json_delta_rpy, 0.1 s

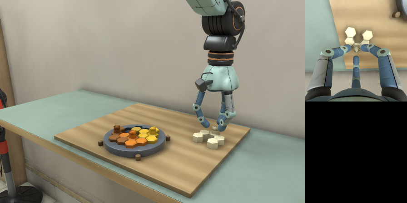R 620 -64 59, 0 -1 -100, 50 87 -1, 30, tips 0 -22 147, 20 11 147, -20 12 147. Camera 56 -319 303, 74 61 -30, 63 -77 -1

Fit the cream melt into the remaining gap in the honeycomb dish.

{"arm": {"position": {"x": 0.0, "y": 0.0, "z": -4.3}, "grip": 0.14, "thumb": {"thumb_x": 0.0, "thumb_y": 1.3, "thumb_z": 0.0}, "index": {"index_x": -1.1, "index_y": -0.6, "index_z": 0.0}, "middle": {"middle_x": 1.0, "middle_y": -0.6, "middle_z": 0.0}}}
